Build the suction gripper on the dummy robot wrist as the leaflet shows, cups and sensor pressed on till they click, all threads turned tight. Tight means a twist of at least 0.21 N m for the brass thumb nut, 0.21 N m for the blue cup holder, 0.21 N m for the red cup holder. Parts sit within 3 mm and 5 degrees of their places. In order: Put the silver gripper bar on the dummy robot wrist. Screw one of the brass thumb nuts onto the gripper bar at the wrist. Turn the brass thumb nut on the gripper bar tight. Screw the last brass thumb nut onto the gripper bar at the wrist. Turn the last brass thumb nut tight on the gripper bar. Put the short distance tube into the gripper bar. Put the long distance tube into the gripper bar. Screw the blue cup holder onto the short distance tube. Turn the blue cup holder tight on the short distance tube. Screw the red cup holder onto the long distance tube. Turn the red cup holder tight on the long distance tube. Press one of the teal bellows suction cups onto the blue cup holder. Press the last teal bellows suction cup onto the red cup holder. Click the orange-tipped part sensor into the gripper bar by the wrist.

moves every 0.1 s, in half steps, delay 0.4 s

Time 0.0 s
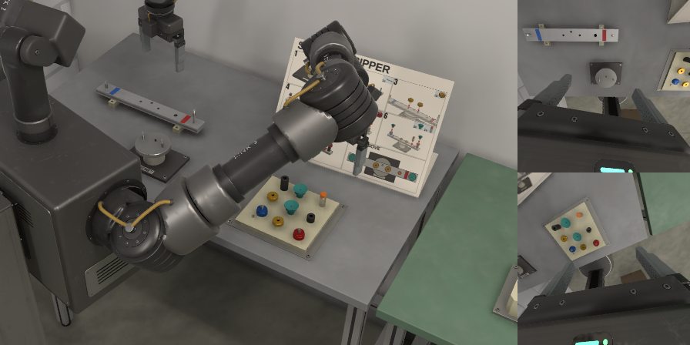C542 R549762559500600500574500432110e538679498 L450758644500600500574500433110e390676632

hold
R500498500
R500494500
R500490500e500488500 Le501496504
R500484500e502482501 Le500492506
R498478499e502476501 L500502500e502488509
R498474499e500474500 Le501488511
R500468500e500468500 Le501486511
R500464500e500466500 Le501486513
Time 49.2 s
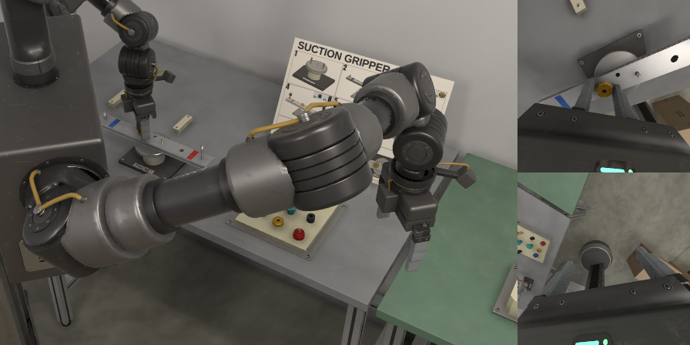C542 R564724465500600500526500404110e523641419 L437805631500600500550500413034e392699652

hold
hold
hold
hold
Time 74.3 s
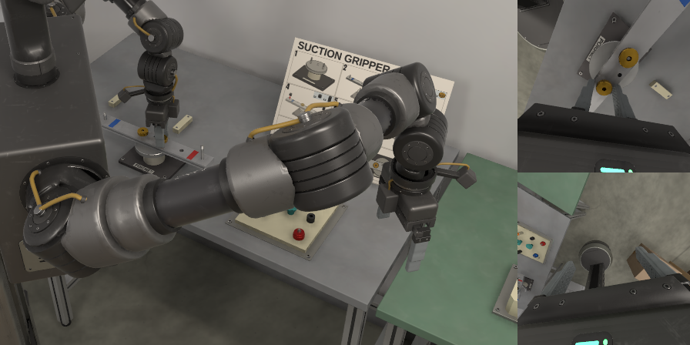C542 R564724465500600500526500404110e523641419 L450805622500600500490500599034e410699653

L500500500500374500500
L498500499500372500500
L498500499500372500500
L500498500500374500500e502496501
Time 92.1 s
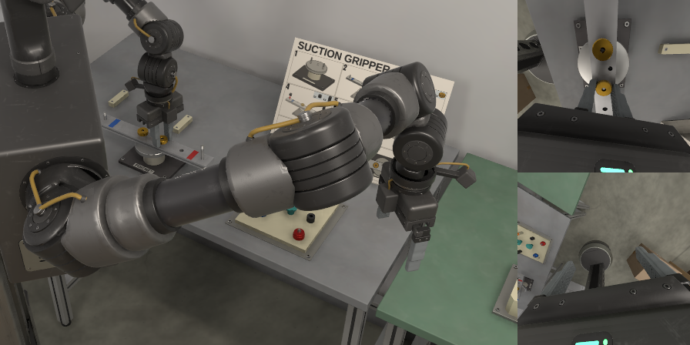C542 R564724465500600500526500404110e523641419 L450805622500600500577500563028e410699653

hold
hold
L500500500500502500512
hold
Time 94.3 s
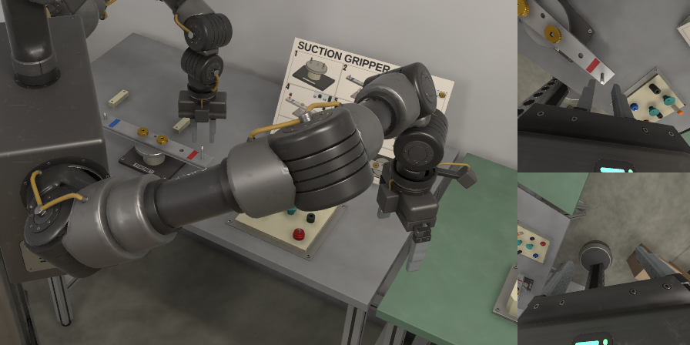C542 R564724465500600500526500404110e523641419 L479791606500600500600500500030e443695647

L605520444
L606520442
L606520442
L601520445
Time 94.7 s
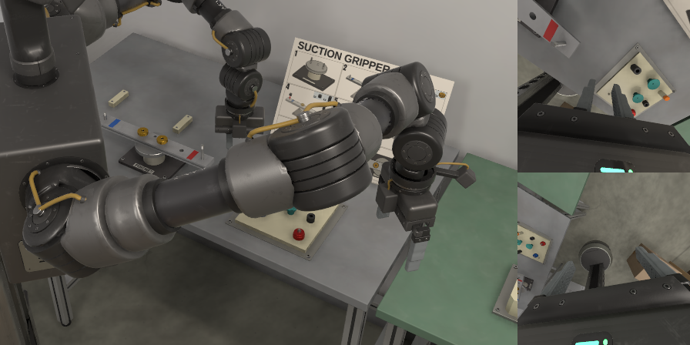C542 R564724465500600500526500404110e523641419 L501793595500600500600500500030e465696634

L593518449
L580518458
L560524471
L541532480
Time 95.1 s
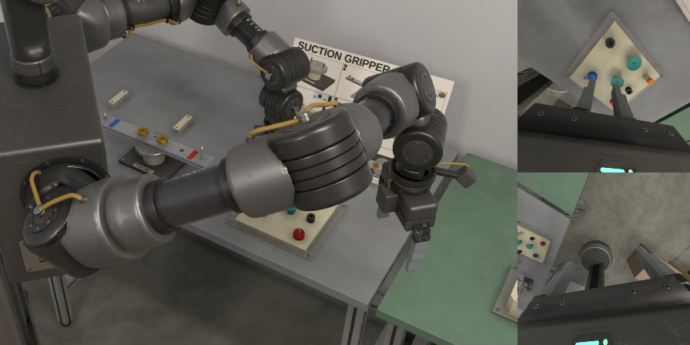C542 R564724465500600500526500404110e523641419 L526798581500600500600500500030e485701612

L521536491
L507534498
L500524500
L500512500
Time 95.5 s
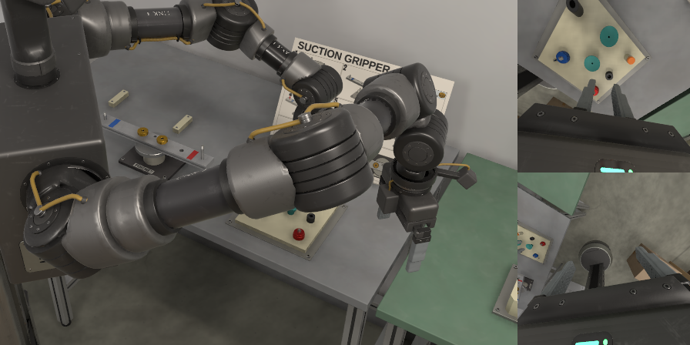C542 R564724464500600500526500404110e523641419 L540801573499600500600501500030e492704599

hold
hold
hold
L499518502
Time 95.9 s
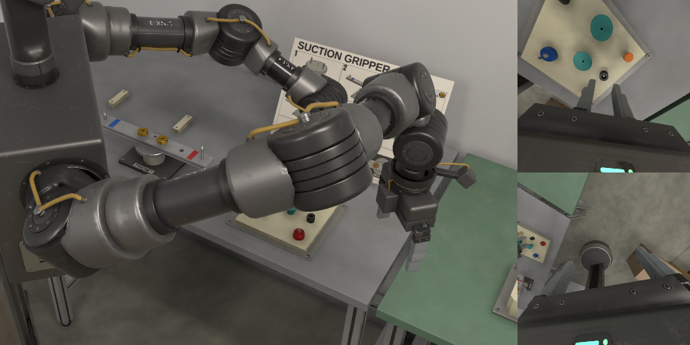C542 R564724465500600500526500404110e523641419 L543808572500600500600500500030e494709594

L501536502
L499550502
L500548500
L500540500
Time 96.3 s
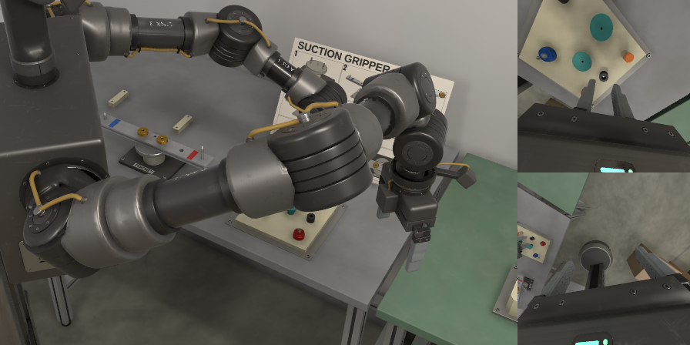C542 R564724464500600500526500404110e523641419 L543809572500600500600500500030e494709594

L500526500
L499512502
L500504500
hold
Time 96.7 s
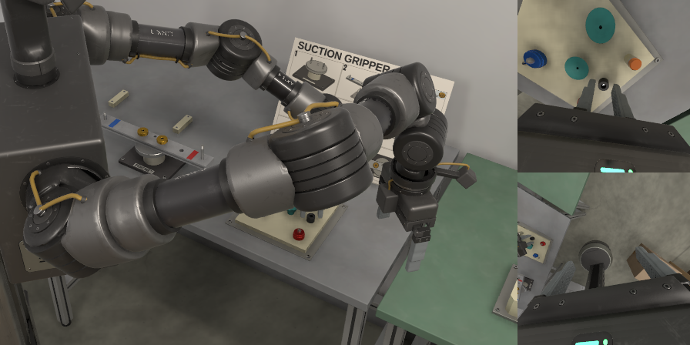C542 R564724465500600500526500404110e523641419 L543819572500600500600500499030e494716589

L500500500500500500470
hold
hold
hold
hold
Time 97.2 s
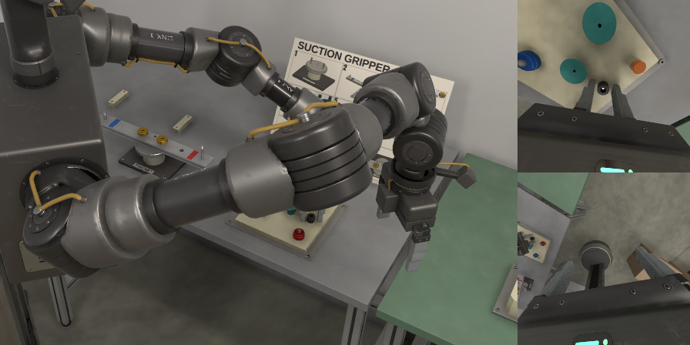C542 R564724465500600500526500404110e523641419 L543821572500600500600500500030e494717588

hold
L498476499
L495452503
L480436511500498500500
L459438522499496502500
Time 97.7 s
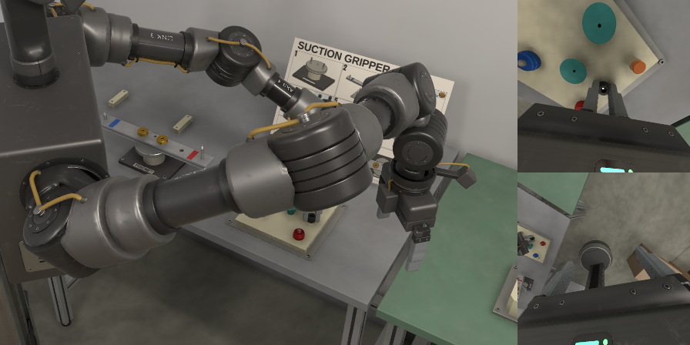C542 R564724465500600500526500404110e523641419 L543821572500600500600500500018e494717588

L431450539499492502500
L409464551500488500500
L394470558500486500500
L393470557499484502500
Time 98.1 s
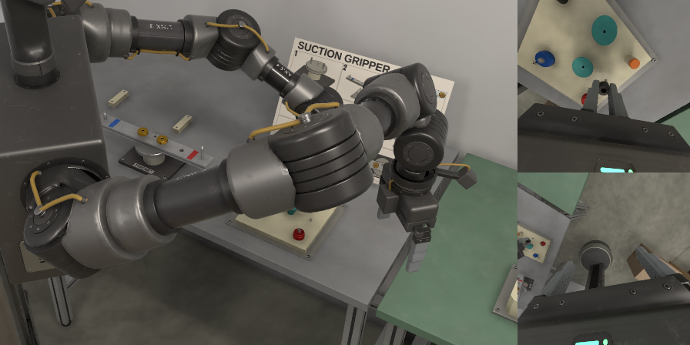C542 R564724464500600500526500404110e523641419 L539810574500600500600500501018e492709598

L390470558499484502500
L390470558499486502500
L391470556499486502500
L390472558499486502500
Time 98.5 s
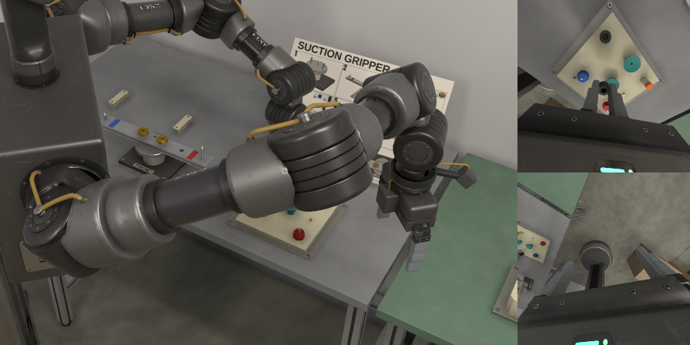C542 R564724465500600500526500404110e523641419 L522803584501600500600499509018e482705615

L392472559499486502500e400472567
L392472559499486502500
L390472558499484502500
L391474556500486500500
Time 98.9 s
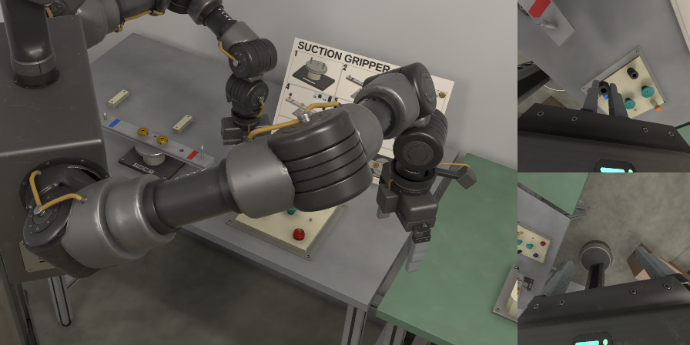C542 R564724464500600500526500404110e523641419 L499797596500600500598500519018e465701633

L390480558500486500500
L390486558499486502500
L390494560499484502500
L390498560500484500500
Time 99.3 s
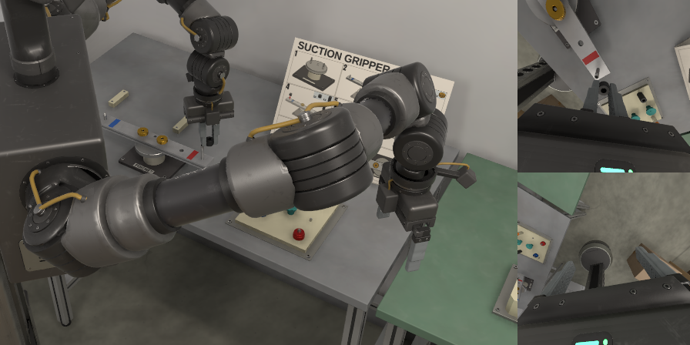C542 R564724465500600500526500404110e523641419 L475791610500600500595500530018e436695649

L390500558500486500500
L388500558502486501500
L388500558501486502500
L395500556500486500500e372490462
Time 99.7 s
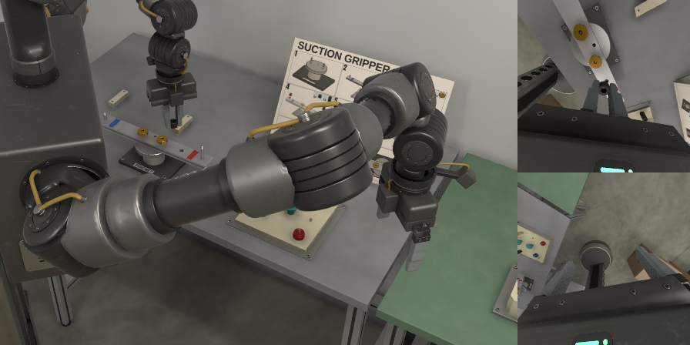C542 R564724465500600500526500404110e523641419 L455789621500600500592500539018e415694653

L404500552500488500500e387494458
L414500547500488500500e404496458
L431502537500490500500
L444506530502492501500
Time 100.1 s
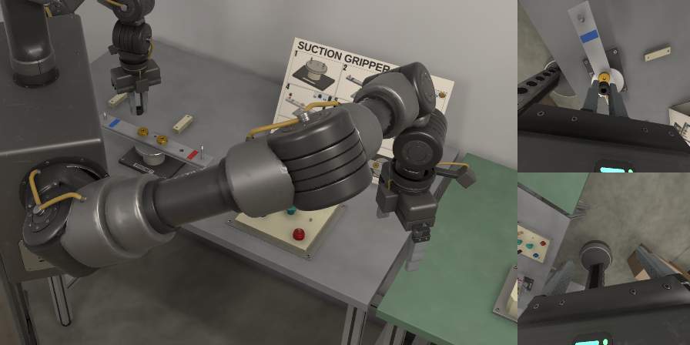C542 R564724465500600500526500404110e523641419 L432789633500600500588500548018e385692651

L459516522502494501500
L473524513
L485528508
L495528505
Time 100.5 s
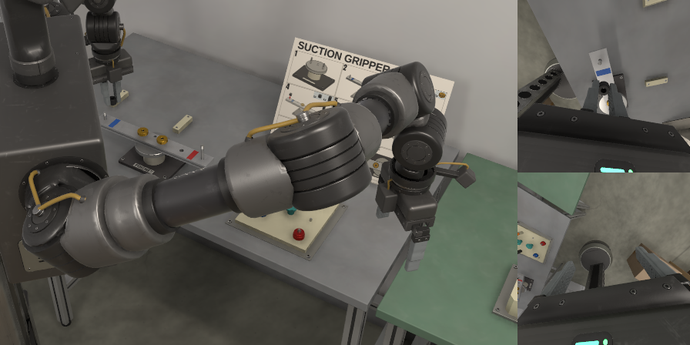C542 R564723465500600500526500404110e523641419 L414790643500600500583500555018e362690641

L499520502
L500510500500498500500
hold
L501502498500500500500
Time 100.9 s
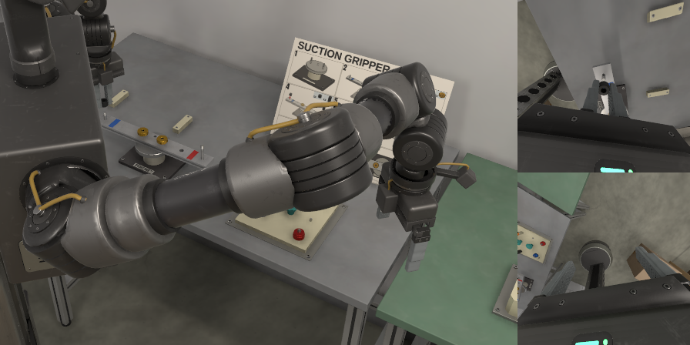C542 R564724465500600500526500404110e523641419 L411794645500600500583500556018e360690640

hold
L500500500
hold
hold
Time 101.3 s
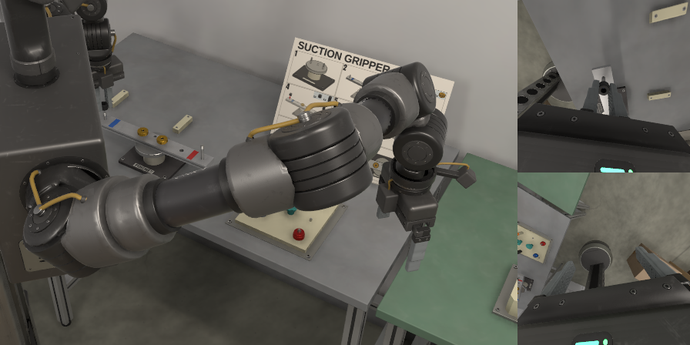C542 R564724465500600500526500404110e523641419 L410797645500600500582500557018e362690641

hold
L500504500
L500508500
L500514500
L500518500
L500524500
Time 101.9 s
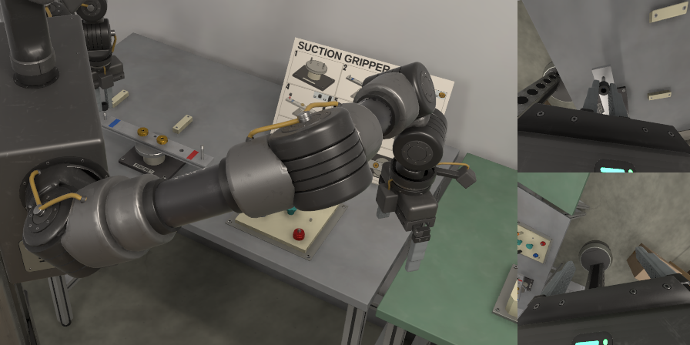C542 R564724465500600500526500404110e523641419 L410797645500600500582500557018e362690641

L500528500
L500528500e525496513
L500522500e522496510
L500512500e513498506
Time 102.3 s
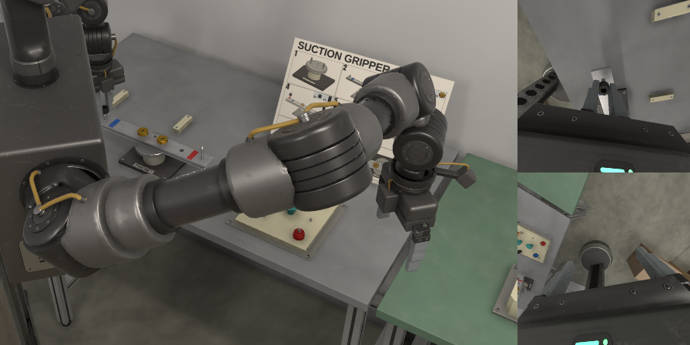C542 R564724465500600500526500404110e523641419 L410801645500600500582500557018e364691643

Le504500501
hold
hold
hold
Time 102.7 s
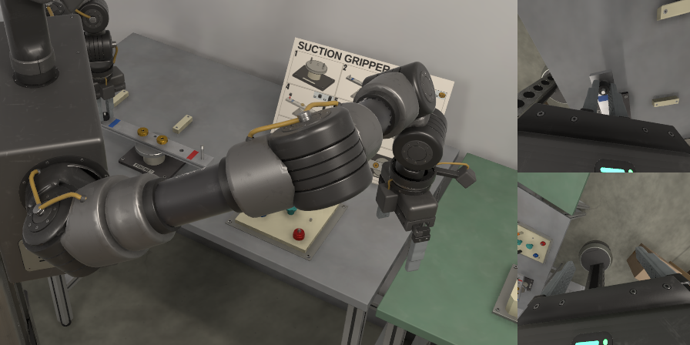C542 R564724465500600500526500404110e523641419 L410805645500600500582500557018e368691645

L500500500500500500513
hold
hold
hold
hold
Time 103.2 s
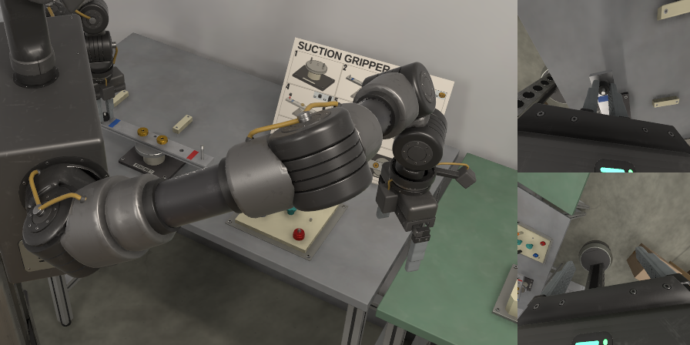C542 R564724465500600500526500404110e523641419 L410805645500600500582500557018e368690645

hold
L502476499
L507452498
L524444490
L547452480
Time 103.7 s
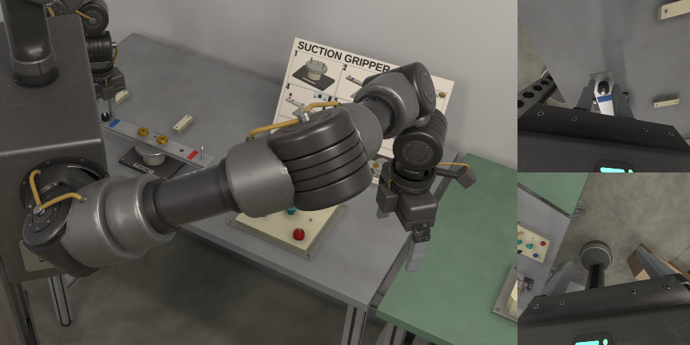C542 R564724465500600500526500404110e523641419 L410805645500600500582500557031e368690645

L577468470
L602484462
L618492456
L623494456
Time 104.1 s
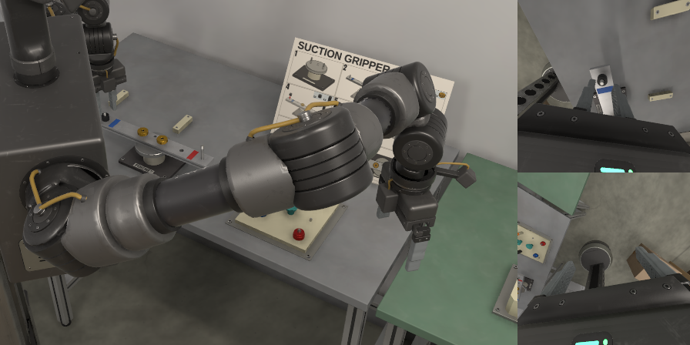C542 R564724465500600500526500404110e523641419 L412798644500600500582500557031e365689643

L619492454
L617490454
L617490454e637508507
L619492454
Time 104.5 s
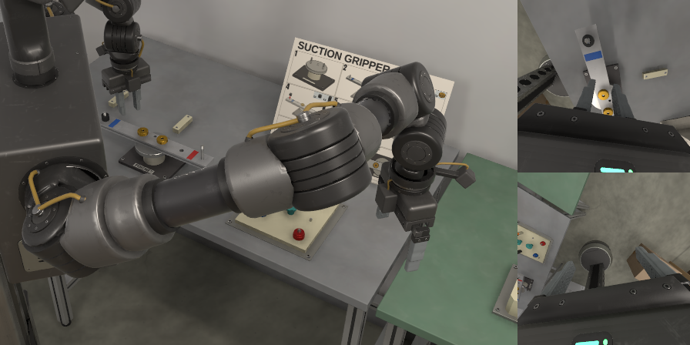C542 R564724465500600500526500404110e523641419 L435793636500600500582500557031e388692651

L621492455
L619496453
L619502454
L617510454
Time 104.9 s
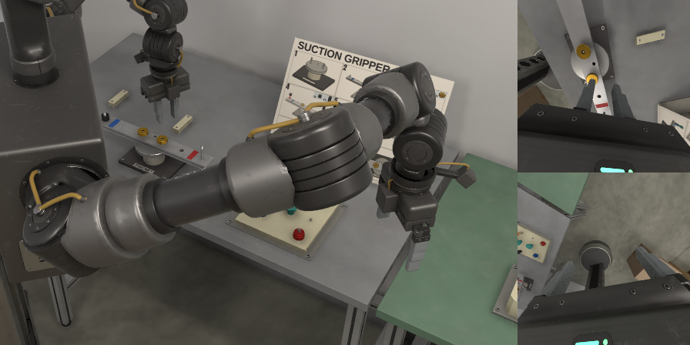C542 R564724465500600500526500404110e523641419 L456791627500600500582500557031e409695653

L614518455e617508454
L616524456e613514445
L616526456e607516439
L614528455e598524432
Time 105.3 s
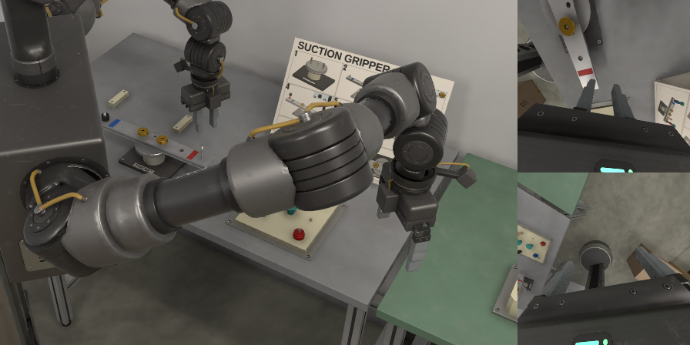C542 R564724465500600500526500404110e523641419 L484791617500600500582500557031e442697647

L605526459e588522431
L591524465
L570528474
L547534482
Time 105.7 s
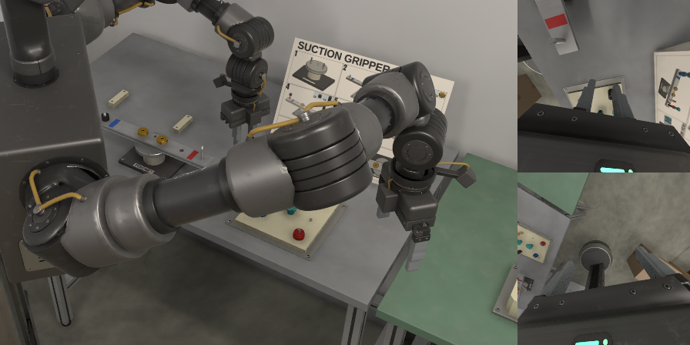C542 R564724465500600500526500404110e523641419 L507796607500600500582500557031e465700634

L526538491
L511536499
L502524501
L498514501
